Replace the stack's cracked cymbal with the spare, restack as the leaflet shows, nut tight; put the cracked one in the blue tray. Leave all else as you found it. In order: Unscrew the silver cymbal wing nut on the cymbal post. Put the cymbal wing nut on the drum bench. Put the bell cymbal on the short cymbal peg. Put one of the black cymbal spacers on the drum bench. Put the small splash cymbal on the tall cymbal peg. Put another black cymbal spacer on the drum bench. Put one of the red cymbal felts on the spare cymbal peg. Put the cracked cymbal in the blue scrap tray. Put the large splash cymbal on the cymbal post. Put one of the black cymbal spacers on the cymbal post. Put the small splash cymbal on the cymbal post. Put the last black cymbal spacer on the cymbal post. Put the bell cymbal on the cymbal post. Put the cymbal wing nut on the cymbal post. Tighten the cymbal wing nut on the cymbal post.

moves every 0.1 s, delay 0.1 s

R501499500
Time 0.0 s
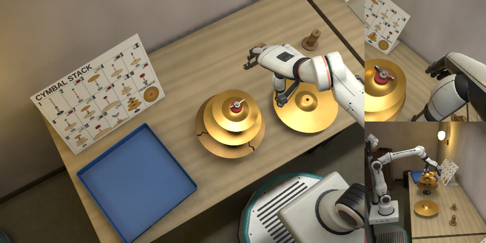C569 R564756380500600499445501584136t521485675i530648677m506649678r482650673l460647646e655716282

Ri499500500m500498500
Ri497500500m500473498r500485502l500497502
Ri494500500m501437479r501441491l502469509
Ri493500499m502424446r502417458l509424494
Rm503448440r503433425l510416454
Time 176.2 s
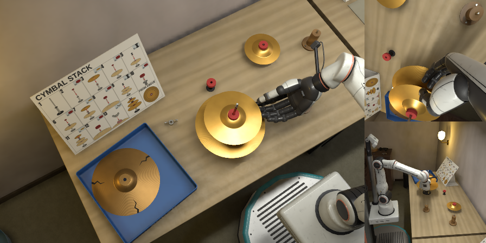C569 R568782376405521478520598507025t525560669i529609679m506603679r482601673l461604655e648715284

R516494504t498486504i500495500
R508496502t499492502i500495500
R502499501500500500500t499495501i500495500
R500500500i500496500
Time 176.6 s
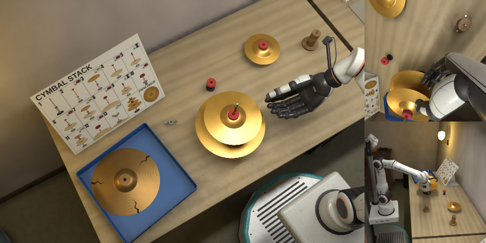C569 R575780378405521477520598507041t522538676i530602678m506599678r482599673l461602655e648715284

hold
Rt500499500
Rt500494502i499507502m500494497r500498499
Rt499479503i497524503m501476481r501482490l501492498
Rt500464501i494534501m502468457r502463466l506470485
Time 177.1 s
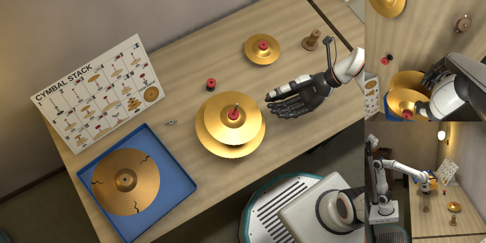C569 R575780378405521477520598507043t521534677i530600679m506597677r482599672l461602655e648715284

Rt500460498i493539496m503474443r503462438l510453455
Rt501470496i495526495m502489454r502479442l508465442
Rm501497479r501497467l501489452
Rm500499492r501501490l500500479
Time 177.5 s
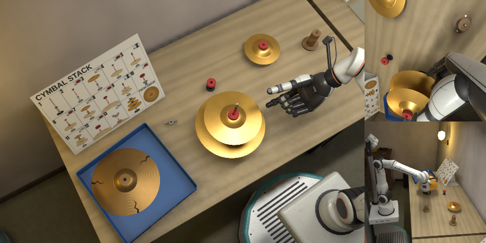C569 R575780378405521477520598507094t521489676i522646677m509562615r485555609l470554610e648715284

Rm500500495r500500497l501500495
R500500500t500502501i500497501m500501496r500501494l501501496
R498501504503497500500t500508501i500491501
R495502508507494501500t500512501i500488501
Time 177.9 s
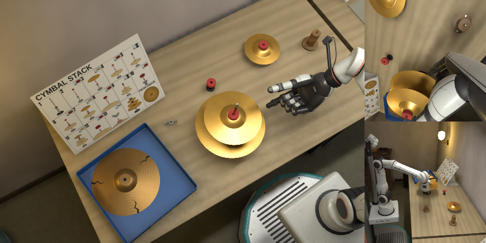C569 R575780378405521477520598507098t521484675i522646677m509562606r486556597l470554587e648715284

R492503512510491502500t500513501i500488500
R490503514512489503500i500489500
R490504516513488503500i500489500
R490504516514489503500i500489500
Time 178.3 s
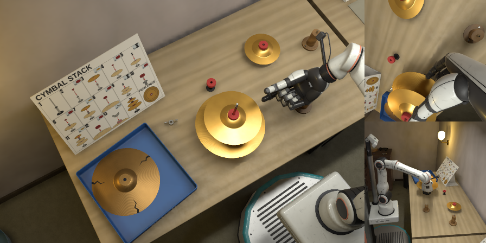C569 R572781382408522468515596522075t522499679i522629678m509562605r486557594l470556584e647715291

R489505515514489502500t500502498i500489500
R489505515514489503500t500508500i500489500
R489505516514489503500t500511500i500488500
R489505515514489503500t500511500i500488500
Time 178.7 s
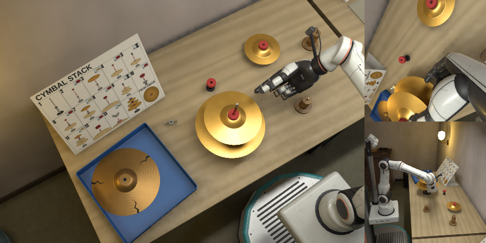C569 R568784389414527456505590544063t522504677i522614678m509562605r486557594l470556584e645716299

R488505515514489503500t500510500i500495500
R488505515514490503500t500511500i500495500
R487505515514489503500t500511500
R488506514514489503500t500511500
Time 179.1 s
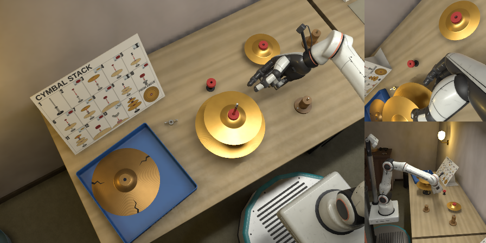C569 R563787395422534447492579561044t522518677i522604678m509562605r486557594l470556584e642717308

R487507514514489503500t500501499i500497499
R487507514514489503500t501510499i501488498m500500497r500501497l500500498
R487507514514489503500t499504500i499500500m500500501r500500499l500500501
R487507513513490503500t500507499i500496499m500500499r500500499l500500499
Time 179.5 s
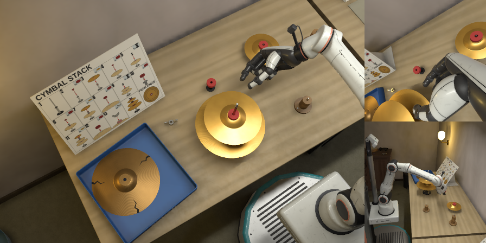C569 R557791401432543441477564573032t522527676i522598677m509562604r486557593l470556584e640719316

R487507513513489503500t499500501i499506501m500500502r500500501l500500501
R487508513514489503500t500499500r500500501
R486509513514489503500
R486509512514489503500
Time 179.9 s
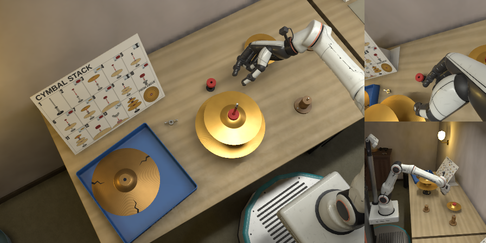C569 R552795407441552439461548579029t521531677i522600678m509562605r486557593l470556584e636722324

R486510512514489503500
R486510512514489503500
R485512512514489503500
R485512511513489504500
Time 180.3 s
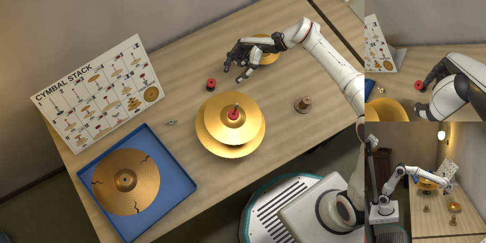C569 R546801413451563440444530578030t521531676i522601678m509562606r486557594l470556585e633727332

R485513511513489504500
R485513511513489503500
R486512510513490503500
R487511508511492503500
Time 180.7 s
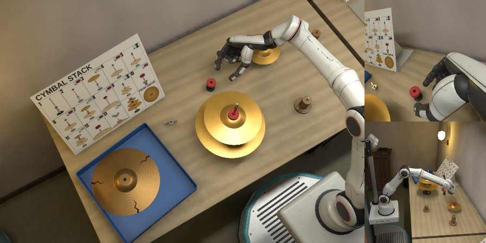C569 R540807419458573445430513570030t521531676i522601678m509562606r486557594l470556585e628732339

R491508505508494502500
R495505503505497501500
R498502501503499501500
R500500500
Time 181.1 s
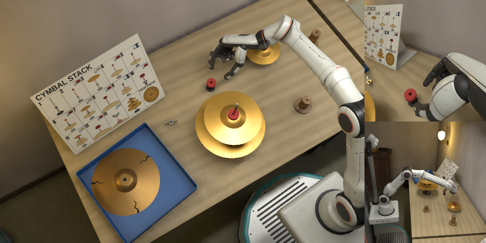C569 R535812422462578450423503563030t521531676i522601678m509562606r486557594l470556585e626735343

hold
hold
R497507495
R493515490
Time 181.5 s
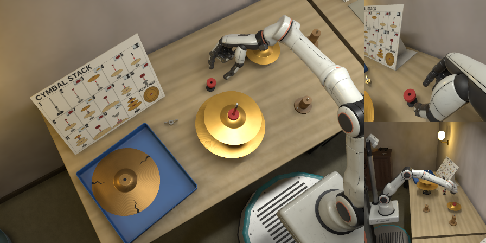C569 R535812422462578451423501563030t521531676i522601678m509562606r486557594l470556585e626735343

R491520487
R491519487
R492519487
R492517488
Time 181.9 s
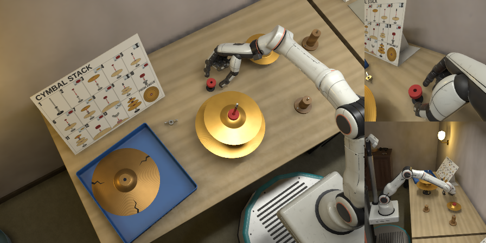C569 R531821417462578451422502563030t521531676i522601678m509562606r486557594l470556585e624735342

R493513490
R495510492
hold
hold
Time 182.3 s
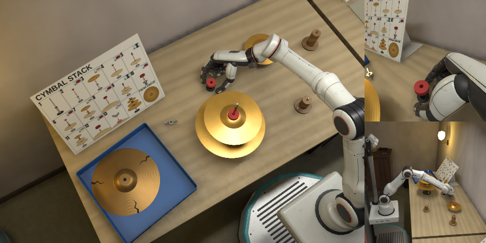C569 R528827413462578451422502563030t521531676i522601678m509562606r486557594l470556585e622736342

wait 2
Rt500502501i500497500
Rt500505501i500494500
Rt500505500
Rt500506500i500494500
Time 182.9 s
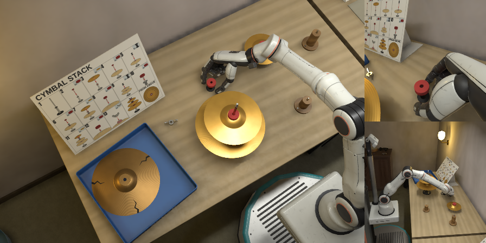C569 R528827413462578451423501563027t521533677i522599678m509562606r486557594l470556585e622735342

Rt500506500i500494500
Ri500494500
Rt500505500i500494500
Rt500505500i500494500
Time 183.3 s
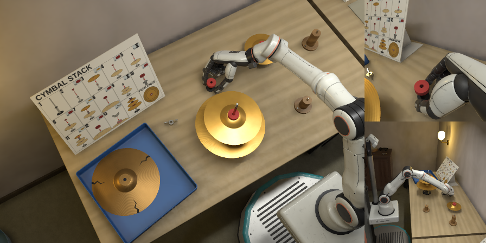C569 R528827413462578451423501563016t522540677i522591678m509562606r486557594l470556585e622735342

Rt499505500i500494500
Rt499505500i500493500
Rt500506500i501493500
Rt500506500i501493500
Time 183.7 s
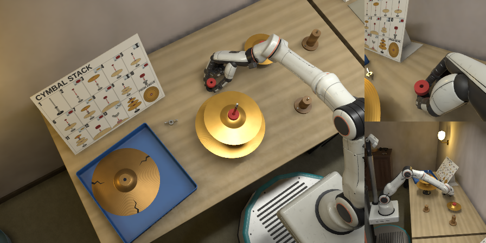C569 R528827413462578451423501563006t521546677i522584679m509562606r486557594l470556585e622735342

Rt500504499i501496499
Rt500508497i501491496m500500497r500500498l501500498
Rt501510496i502490496m500499495r500500496l501501496
Rt501507498i501494498r500500496
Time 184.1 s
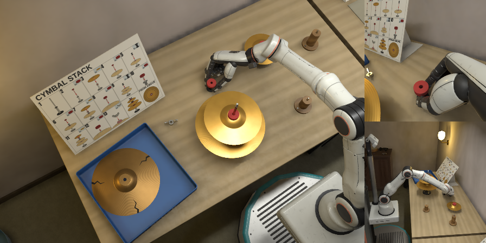C569 R528827413462578451423501563003t521547677i523581679m509562605r486557593l470556584e622735342

R501498499t500506498m500500495r500500496l501501496
R501490499m500500495r500500496l500501497
R501480499m500500496r500501496l500501497
R501467495i501493498m500500496r500501496l500501497
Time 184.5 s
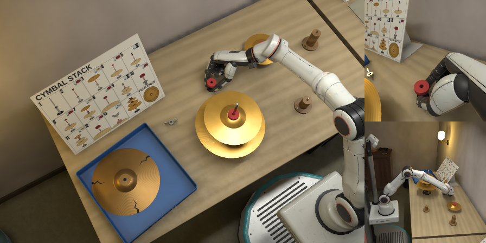C569 R528825413462578451423502563003t521547677i523581679m509562598r486557587l470557579e623735341

R502458490m500501496l500501497
R503452486500501500500r499501497
R503451484t501508498i501492497m500501497l500501498
R503450483500501500500t501510498i501491497m500501497r500502498l500501498
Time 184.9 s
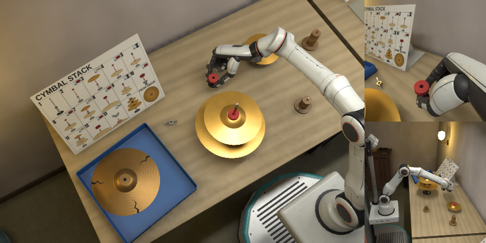C569 R529809410461578452423501564003t521547676i523581679m509563594r486558583l469558575e626729334

R504449482t501511497i501490496m500501497r500502498
R504451482t501512497i502488496r500502498l500500498
R503450483499500500500t501513497i502487496m500500498
R503450483499501500500r499501499
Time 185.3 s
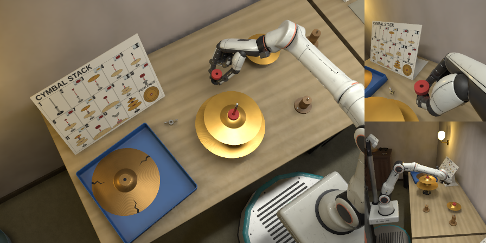C569 R530787402460579453425501566003t522548677i523581678m509564590r486560581l469559573e630723323

R504450482
R505450481500500500500t501512496r500501499
R505452480500501499500
R508456474
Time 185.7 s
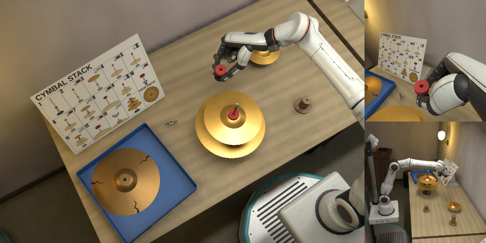C569 R531766395459578453426501567003t522548677i522581679m509564589r485561580l468559572e634719314

R511462467499501500500
R515473460
R518483456500501500500
R518494458
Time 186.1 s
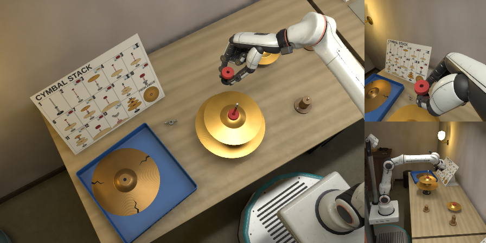C569 R535750382458578454428501569003t522548676i523581679m509564589r486561579l468559572e640716302

R516502464
R512505474
R508505483
R504503493
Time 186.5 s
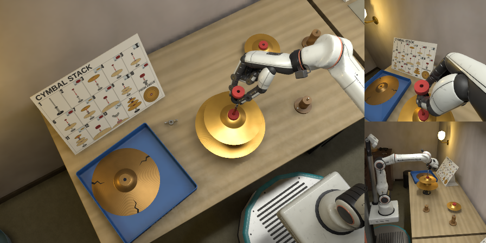C569 R541749366457578455429501570003t522548676i523581679m509564589r486561579l468559572e649715286

Rt500510497i502488496
R501499500500500500500t500506498i501492497
Rt500505499i501493498m500500501r500499501l501500501
Ri501494498m500500502l501500502
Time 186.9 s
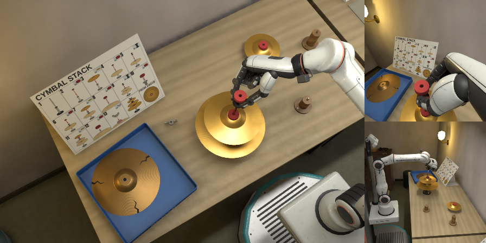C569 R542750364457579455428501570004t522547676i523581678m509564589r486561579l468559572e650715285

R501500500r500499502l501499502
R500503501501500501500m500499502
R500507501503500501500
R500509500502500501500
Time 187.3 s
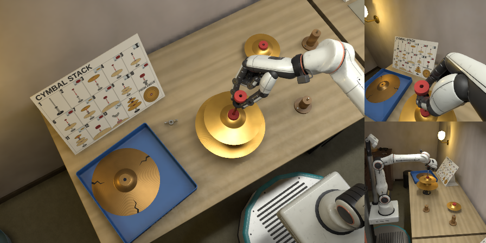C569 R542750364457579456428500570004t522547677i523581678m509563591r486560582l469558574e650715284

R501508499t500508498i501492498
R501508500t500506498i501494498
R501507500
R501504500
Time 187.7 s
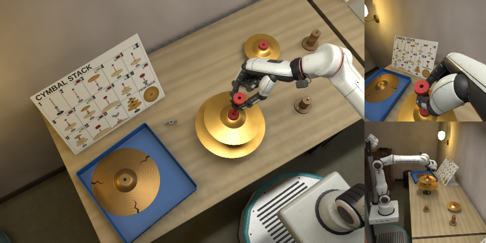C569 R542754364456579457428498570003t521548677i523581679m509563592r486560582l469558574e651715283

Rl501500501
hold
hold
R501509500
R501519500
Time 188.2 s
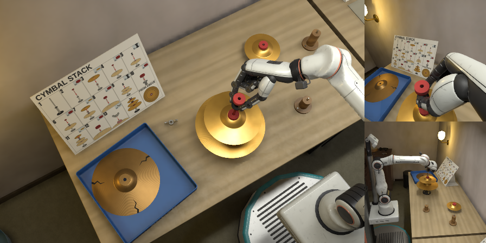C569 R542756364456579457428498570003t521547676i523581678m509563592r486560582l469558575e651715283

R500525500t501507499i501493498
R501526500
R501525500t501508498i501491497m500501499l500501499
R501523500t500509498i501490497m500501498r499501498
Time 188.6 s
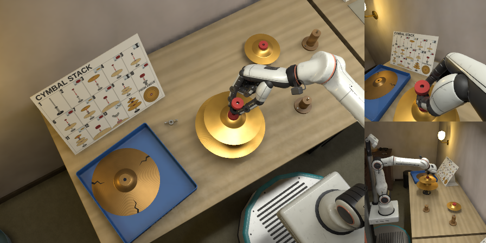C569 R542766364457579457428499570003t522548677i523581678m509563592r486560582l469558575e651715283

R501517500t501510497i502489496l500501498
R501510500t501511497i502488496
R501504500t501510497i502489497m500500499r500500499
Rt500506498i501493498
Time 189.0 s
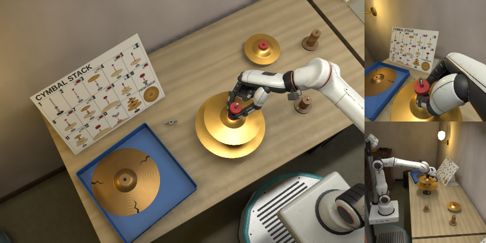C569 R542773364456579457428499570003t522548677i523581678m509564590r485561580l469559573e651715284

Rm500500501l501499501
Rr500500501
Rt500505499i501495499
Rt500502500i500498500m500500499l500501500
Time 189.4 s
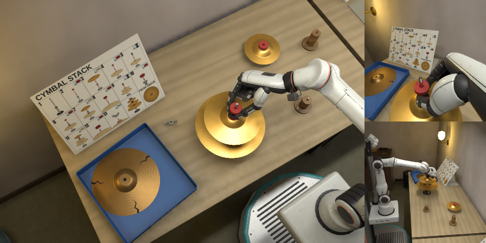C569 R542774364456579457428498570004t522547676i523581678m509564591r486561580l469559573e651715284

Rt500499500i500501500r500500499l500501499
Rt500499500
Rt500498500i500502500
Rt500498500i499503500
Rt500495500i499507500m500499502r500499502l500499502
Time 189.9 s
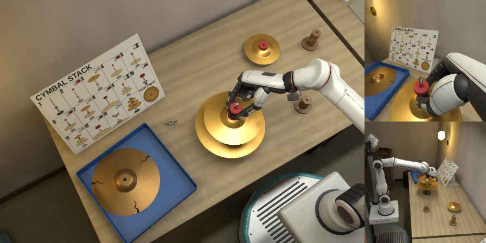C569 R542774364456579457428498570007t522545677i523583679m510564590r486561580l468559573e651715284

Rt500490500i499512500m500498507r500500505l500500504
Rt500487500i499515500m499500507r500498505l501499505
Rt500492500m499500504r500496506l502497508
Rt500497500m500498506r500497506l502497505
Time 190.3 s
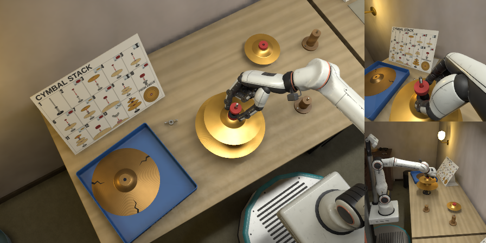C569 R542774364456579457428498570022t522535677i522595679m509562596r486560585l468559577e651715284

Rm500499507r500498505l501498504
Rm500500507r500500503l500500503
Rm500500503r500500503
R502498500m500500502r500501502
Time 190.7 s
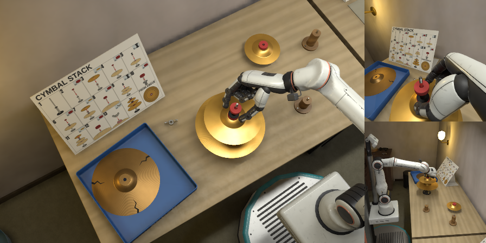C569 R542774364456579457428498570028t521532677i521601679m509561604r486556591l470555583e651715284

R505492504r500501502
R509485508
R513478512
R515473514
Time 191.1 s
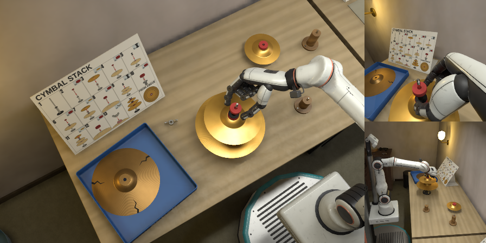C569 R544770366456579457428498570028t521532677i521601679m509561605r486557594l469556584e651715283

R513477512
R508485507
R504493503
hold
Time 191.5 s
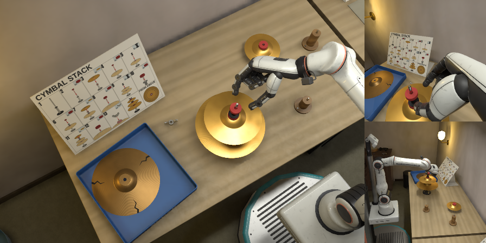C569 R549761371456579457429498570028t521532677i521601679m509561605r486557594l469556584e649715285

hold
hold
Rt500495501i500506501m499501506r500500501
Rt499481502i500521502m498503527r500497516l501497508
Rt500465501i501536500m497531558r498510552l501500536
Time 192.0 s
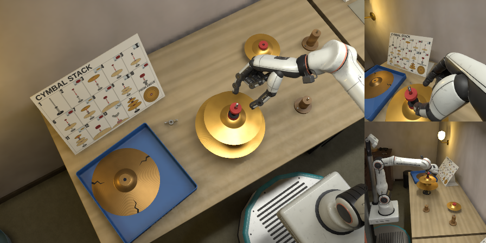C569 R549761371456579457428498570033t521529678i522606680m508561610r486557595l470556585e649715285

Rt500461498i504536497m498576562r496564575l496533564
Rt501472496i504519497m499572538r496589556l489583553
Ri503511498m500544510r499569520l486586520
Rt500496499i505505499m500521500r500530500l495552493
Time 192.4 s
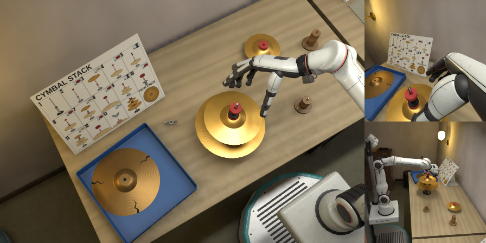C569 R549761371456579457428498570132t521486676i526644678m506634678r482629676l462615657e649715285

R501499500r500513498l501516493
Rl502506497
R501500501500501500500t500504501i500497501m500497500r500500499l501500500
R505503505498504500500t500509501i500490501m500490500r500491499l500495503
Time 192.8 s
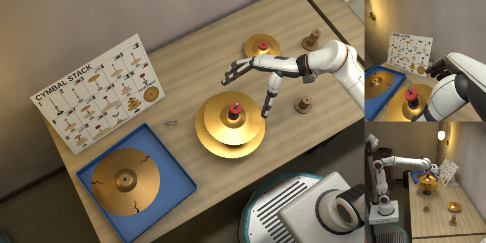C569 R549761371456579457428498570136t521485675i530649677m506648678r482649673l460646646e649715285

R510507510495507500500t500514501i500488501m500488500r500489499l500492504
R514511516492511500500t500513500i500490499m500488500r500489500l500492504
R517514520491514500500t500512500i500490500m500488500r500488500l501494503
R519515522491515500500t500512500i500489500m500488500r500487500l501494503
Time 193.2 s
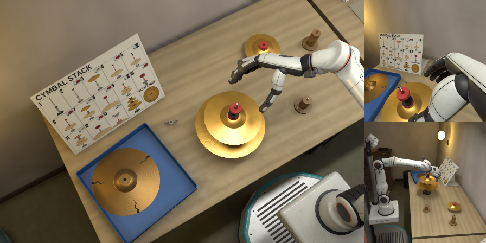C569 R553764376451575456438505578111t522501677i530633678m506633678r482635673l460638651e649715285

R519515521490516500500t500514500i500488500m500488500r500488500l501491504
R519516521490516500500t500512500i500489500m500488500r500488500l500490503
R518516521490515499500t500510500i500489500m500488500r500488500l500490502
R518515521491515499500t500510500i500488500m500488500r500488500l500490500
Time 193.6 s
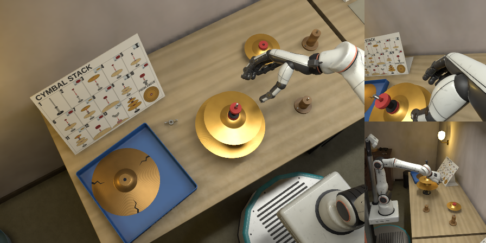C569 R561771386440568458458518589080t522517677i530618678m506617678r482618673l462623656e648715285

R518515520491515499500t500509500i500488500m500488500r500488500l499496498
R518515520491515499500t500509500i500488500m500488500r500488500l499497498
R518515520490515500500t500509500i500487500m500488500r500488500l499495499
R518515520490516500500t500509500i500494500m500495500r500495500l500489500
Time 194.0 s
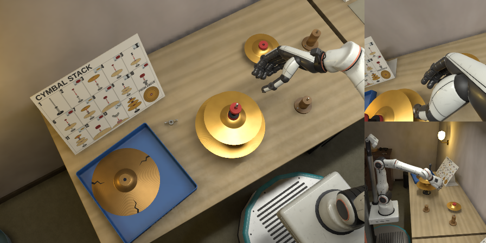C569 R569777395431562463479532592052t522528677i530602678m506601678r482602673l461615655e647715287

R518515520491516499500t500504500i500499500r500496500l500489500
R518515520491515499500t500502499i500497499m500498499l500489500
R517515520490515499500t499500500i500497500m500498500l500499500
R517515520490515499500i500499500m499500500l500497500
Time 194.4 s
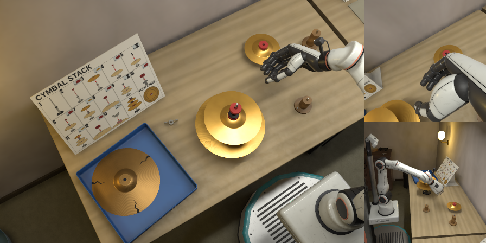C569 R576784405423557471501546589040t522534676i530596678m506596678r482596673l461601655e647715291

R517515519491515499500t500505500i500499500m500499500l500498500
R517515519491516499500t500502500m500499500l500498500
R517515519491515499500t500502500i500498500l500499500
R517515520490515500500t500506499i500496500m500498500
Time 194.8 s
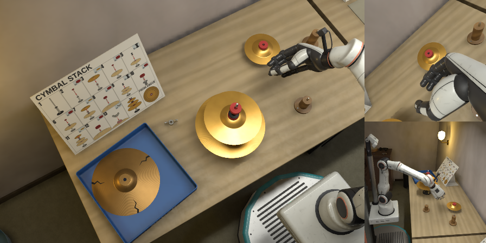C569 R583791414418554482521559578037t521537676i530595678m506595678r482596673l461600655e646715296

R516515520490515500500t500501500i500501500m499500500
R516515519491515499500i500502500m500501500
R515515519491516499500m500501500
R516516519490516499500
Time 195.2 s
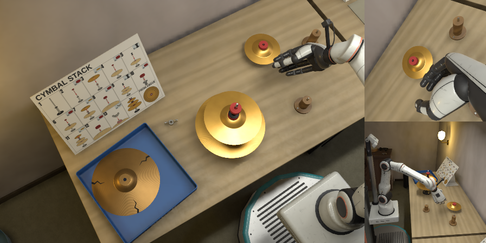C569 R591798423415552493537570561035t521539676i530595678m505595678r482596673l461599655e645716303

R516516519490515499500
R515515519490515500500
R515515519490516500500
R515516519490516499500
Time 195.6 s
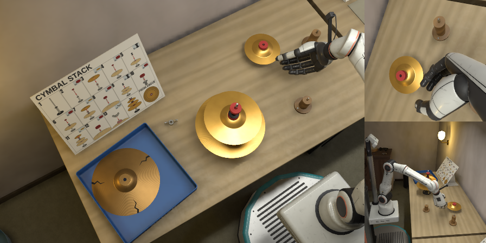C569 R597805432414551505549578539036t521538676i530595678m506595678r482596673l461599655e645717311

R514515518491515499500
R514516519491515500500
R514515519491515500500
R513514517491514499500
